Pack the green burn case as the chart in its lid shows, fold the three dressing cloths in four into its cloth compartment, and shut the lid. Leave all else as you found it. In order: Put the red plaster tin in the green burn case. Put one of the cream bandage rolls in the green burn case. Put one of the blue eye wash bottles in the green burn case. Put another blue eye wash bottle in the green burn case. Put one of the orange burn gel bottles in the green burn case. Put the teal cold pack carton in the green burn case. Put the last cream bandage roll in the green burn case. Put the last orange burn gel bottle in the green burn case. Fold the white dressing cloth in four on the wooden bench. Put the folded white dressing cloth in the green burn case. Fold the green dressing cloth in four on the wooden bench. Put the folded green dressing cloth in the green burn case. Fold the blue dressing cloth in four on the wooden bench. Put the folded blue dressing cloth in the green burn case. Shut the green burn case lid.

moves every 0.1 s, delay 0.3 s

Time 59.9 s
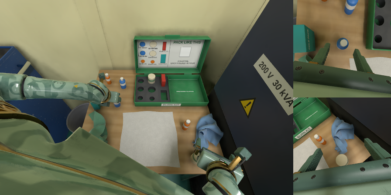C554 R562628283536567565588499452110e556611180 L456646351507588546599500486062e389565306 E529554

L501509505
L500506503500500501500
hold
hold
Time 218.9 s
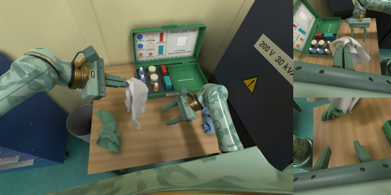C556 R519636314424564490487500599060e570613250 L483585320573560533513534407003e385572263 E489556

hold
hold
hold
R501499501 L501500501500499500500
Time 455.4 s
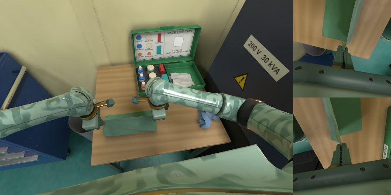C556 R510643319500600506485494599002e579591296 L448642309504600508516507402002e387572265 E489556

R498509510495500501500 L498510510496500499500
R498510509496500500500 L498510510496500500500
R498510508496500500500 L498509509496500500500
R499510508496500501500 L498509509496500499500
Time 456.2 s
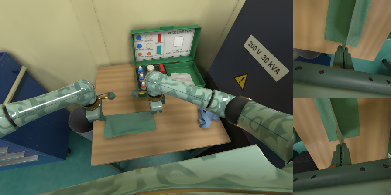C556 R508651327499600491485508598002e572591298 L446651318507600494516493402002e394574271 E489556

R499511506496501501500 L499511506496500500500
R499511505497501501500 L499511506496500499500
R499510504497500500500 L499510506497500499500
R499510504497500500500 L499511505498500500500
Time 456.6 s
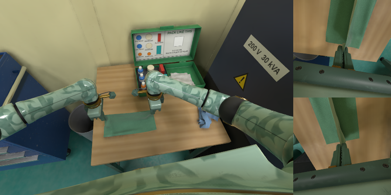C556 R508656330498599486485514598002e569592299 L446656321507599489515488402002e398576273 E489556

R499510503 L499511503498500500500
R500511501499500500500 L499511502498500500500
R500511500499500500500 L500510502
R500510501499500500500 L500510501499501500500
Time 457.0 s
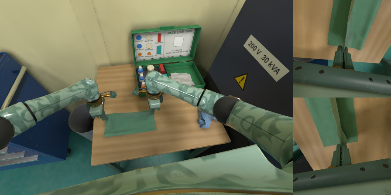C556 R507661332498598481486518597002e564592299 L445660323508598484515483403002e404578276 E489556

R500509501499501500500 L500509501
R500508500499500500500 L500508500499500500500
R500506500499500500500 L500506500
R500503500 L500504500499500500500
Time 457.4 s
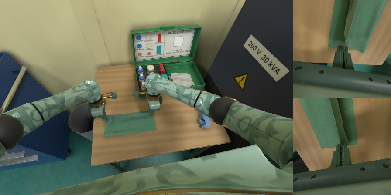C556 R507666332498598480486520597002e562593299 L445665324508598481514480403002e408580277 E489556

hold
R500500500
hold
L500499500
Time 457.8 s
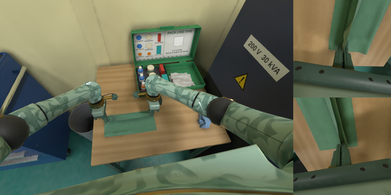C556 R507668333498598478486521597002e560593298 L445667324508598480514479403002e410582277 E489556

hold
R500498499 L500497500
R500495499 L500495499501500500500
R501491499501500500500 L500492499
R501488499502500500500 L500489498502500500500
R501486498502500500500 L501485498502500500500
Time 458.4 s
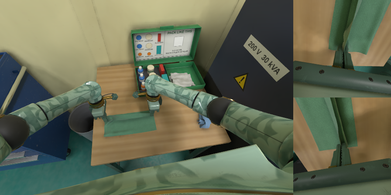C556 R507668333498598478486521597002e560593298 L445667324508598480514479403002e410581277 E489556

R500484497502500500500 L501483497502500500500
R500482497503500500500 L500483496503500500500e485489499
R500482497503500500500 L500483496503499501500e485489498
R501483496503499500500 L501483495503499501500
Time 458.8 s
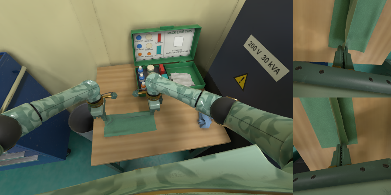C556 R507663332498598481486519597002e563593299 L445663324508598483514482403002e406580276 E489556

R501484494503499500500 L502483493503500500500
R502484492504500500500 L501484491504501500500
R502484489505500500500 L501485489505500501500
R502484488505500500500 L502485489505500501500
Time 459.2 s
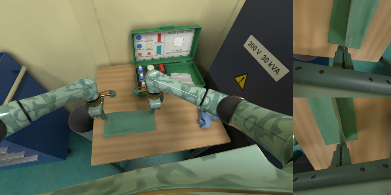C556 R507655331497599486486514598002e569591299 L446655322507599488515487402002e398575274 E489556

R502485488505500499500 L502484489505500501500
R502486488505500499500 L502485488505500501500
R502486488506500499500e508501496 L502487487505500500500
R502488487506500499500 L503489486505500500500
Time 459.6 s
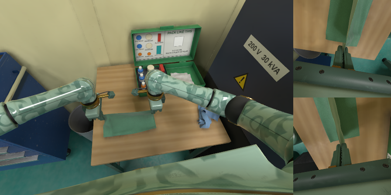C556 R508649327497600492486507599002e573591299 L446649318506600495515494401002e394573272 E489556

R502489485506500499500 L502490485506500501500
R503492484506500499500 L502492484506500501500
R502493483507500499500 L503493483506500501500
R502494484507500498500 L503494483506500501500
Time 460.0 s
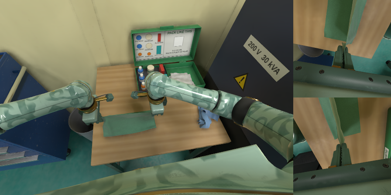C556 R509644322499600501486499599002e577591297 L447643313505600502515502401002e388571268 E489556

R502495484506500499500 L502495484506500501500
R502497484506500499500 L502497485505500501500
R502499485505500499500 L502500486505500501500
R502501487504500499500 L502502487504500501500
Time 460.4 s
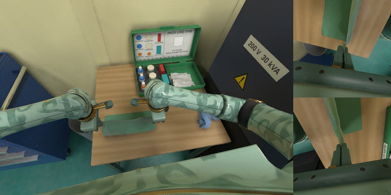C556 R510640315500599511486490598002e580591296 L448640306504599512515511402002e385571264 E489556

R502502488504500500500 L502503487503500501500
R501503488504501500500 L502503488503500501500
R502504488503500500500 L502504488503500501500
R501503489502500500500 L501504489503500500500
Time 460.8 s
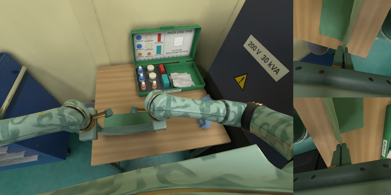C556 R510640309502598518485483597002e581593294 L449640300503598519515518403002e383572260 E489556

R502503491502500500500 L501503491503500500500
R501502493502500500500 L501502494
R501502496 L501501496
hold
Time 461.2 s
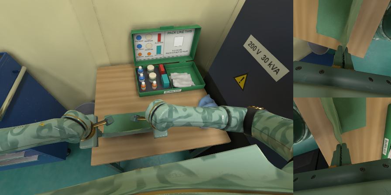C556 R511641304501597522486478597002e582595290 L449642295502597523515523404002e382574256 E489556

hold
hold
hold
hold
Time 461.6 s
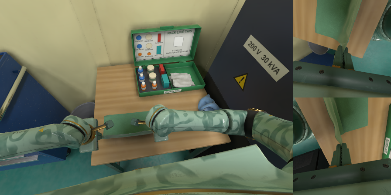C556 R511642302501597524486477596002e582596290 L450642294502597524515524404002e382575256 E489556

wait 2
R500497500501500500500 L500498500501500500500
R500495502 L500495502
R499492504501501500500 L499492504501501500500
R498489505501501500500 L499489506501501500500
R498485507502500501500 L498486508502500500500
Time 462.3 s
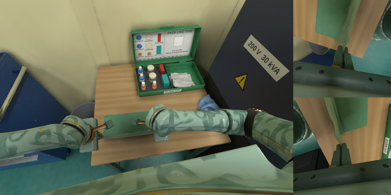C556 R511641303501597525486476596002e582595290 L450642294502597525515525404002e382574256 E489556

R498483508502500501500 L498483509502500501500
R499483508502501501500 L498482510502501501500
R498483508502501501500 L498483510502501500500
R498484509502500501500 L497484511502501500500
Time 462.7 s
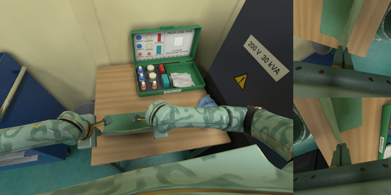C556 R511637305501596526487474596002e581594291 L449637297502596527514526405002e381573257 E489556

R498484511502500501500 L498484511502500500500
R498485512502500501500 L498484512502500501500
R498485512 L498485513
R498485512501500501500 L498485513502501500500
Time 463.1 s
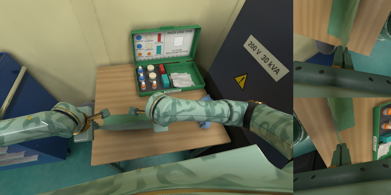C556 R510630309500596529488471595002e581592295 L448630301502596530513529405002e380569259 E489556

R498485512502500501500 L498485513
R498486512502500501500e499496505 L498485513502500500500
R498486512502500501500 L498486512
R499487511501500501500 L498487511502500500500
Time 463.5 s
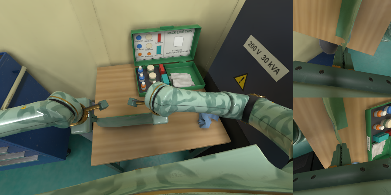C556 R509624314498595531488469594002e580589299 L447624306501595532512532406002e380566261 E489556

R499489509501500501500 L499488510
R499492506501500501500 L499492507
R499495504 L499494504
R500497502 L500497502
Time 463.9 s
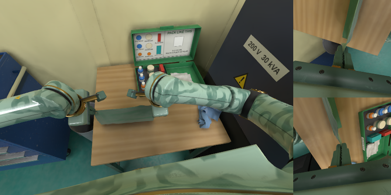C556 R508618319497594533489467594002e579585302 L446618312501594534512534407002e380562263 E489556

hold
hold
hold
hold
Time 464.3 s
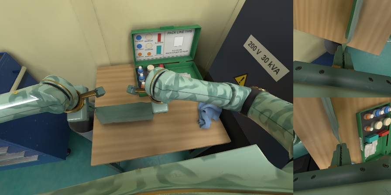C556 R508616321496594533489466594002e579585302 L446616313501594534512534407002e380561264 E489556

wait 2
R500501499 L500501498
R500503497 L500503497
R499505495500499500500 L500505494
R499507494499499499500 L499506492499499500500
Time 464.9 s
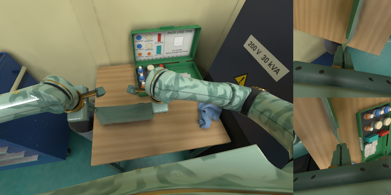C556 R508616321496594533489466594002e579585302 L446616313501594534512534407002e380561264 E489556

R499509492 L499508490
R499511491499499499500 L499510489499499500500
R499511490499499499500 L499512489499499500500
R499512491499499499500 L499511489499499500500
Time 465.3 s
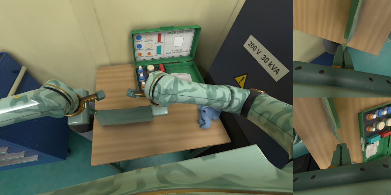C556 R508619319497594533488467594002e579586301 L446619311501594534513533407002e379562263 E489556

R499512491499499499500 L500511489499499500500
R499511491499499499500 L500511488499498500500
R499511490499499499500 L499511488499498500500
R499511490499499499500 L499511488498499500500
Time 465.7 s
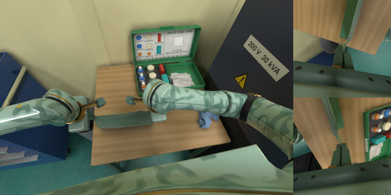C556 R507624315498595531486469594002e578588299 L445623306501595532514532406002e379565260 E489556

R499511490499499499500 L500511489
R500511490498499500500e500508491 L500511489499499500500
R501511490498500500500 L501511488499499500500
R502510490499500499500 L501510488
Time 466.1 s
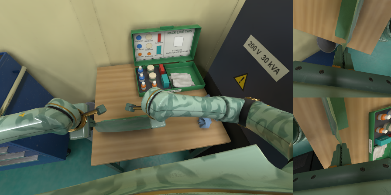C556 R507629311499595530484470594002e578591297 L445628302500595530516530406002e378567258 E489556

R502510489499500499500 L502511488498500500500
R502510489 L502511488
R502510489499500500500 L503511489499500499500
R502509489499500499500 L502510489499500499500
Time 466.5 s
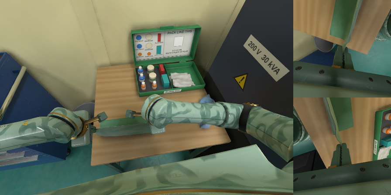C556 R507634306500596528483473595002e578594293 L446633296500596528517528405002e379570255 E489556

R502510488498500499500 L502510488498500500500
R502510489 L502511488
R502509491 L502509490499500500500
R501507492499500499500 L502508491
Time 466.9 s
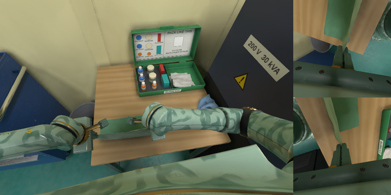C556 R508637302500597526483474595002e579596291 L446637292501596527517526405002e379572254 E489556

R501505494 L501505493
R500504496 L501504496499500500500
R501502498
hold
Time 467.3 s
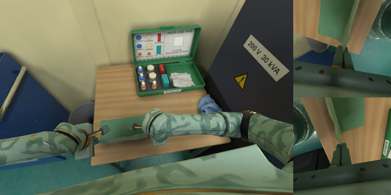C556 R509641299501597525483476596002e579597289 L447641288501597525517525405002e379574252 E489556

hold
hold
hold
L500500499
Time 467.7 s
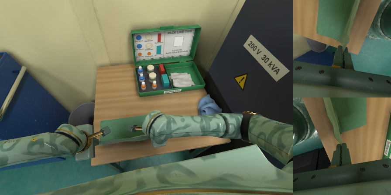C556 R509642298501597524483476596002e579598288 L447642288501597524517524404002e379575252 E489556

L499500499
hold
hold
hold
hold
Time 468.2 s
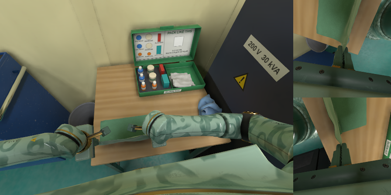C556 R509642298501597524483476596002e579598288 L447642287501597524517524404002e379575251 E489556

hold
R499500501499500500500 L500500501
R498500503498500500500 L499500503499500499500
R497500506497501501500 L498501507498501499500
R497501508496501501500 L496501509496501499500
R496501510495501500500 L496500511495501499500
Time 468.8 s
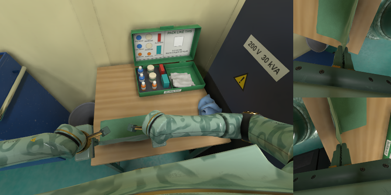C556 R509642298501597524483477596002e579598288 L447642288501597524517524404002e379575251 E489556

R495501512494501500500 L495500513495501499500
R495502513494501501500 L496501514495501499500
R496503513494500501500 L495502514495501499500
R497504512494500501500 L496503513495501499500
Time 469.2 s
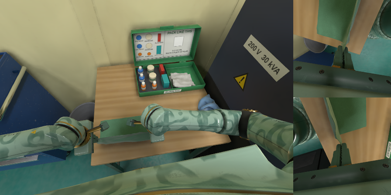C556 R507642301501598518485482597002e578597290 L446643291502598519516519403002e379573253 E489556

R497505512494500500500 L497504513495500499500
R497506512494500500500 L497505512495500499500
R498507512494500501500 L497506512495500499500
R499508512495500501500 L498507512495500500500
